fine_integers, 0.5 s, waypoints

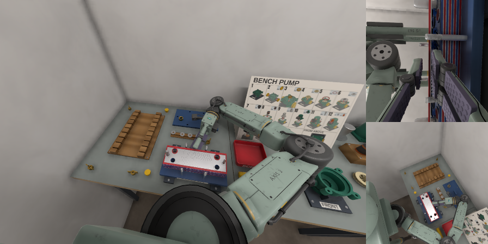R 504 2 84, -93 34 -14, 15 0 -99, 13. Base. Camera 234 13 517, 66 11 -74, 16 -99 0
50355,226,8435,-14418,-10685,8579,1309,0,0,0

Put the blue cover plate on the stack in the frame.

54354,-170,11972,-16434,-13421,6557,1700,-60,32,-1
